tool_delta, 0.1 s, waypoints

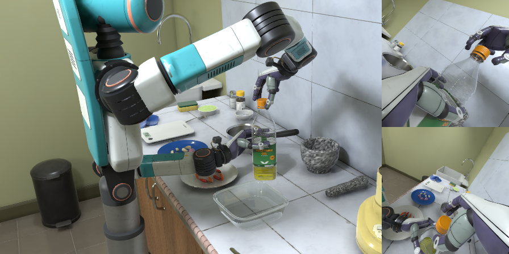R 188 482 1393, -29 96 -2, -31 -7 95, 57, tips 16 12 122, 24 83 123, 6 84 123, -8 31 78, -18 32 70. L 196 621 1396, 98 3 -18, -18 23 -96, 68, tips 29 -6 125, 23 -93 122, 5 -85 124, -17 -80 123, -29 -102 98. Camera 756, -3 37 93, 100 9 0

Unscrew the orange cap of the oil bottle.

R498499500500500500499t500500499i500499500m500499500r500500500l500500501 L490502500500499498485t492440480i499520501m499523495r503524496l501500500
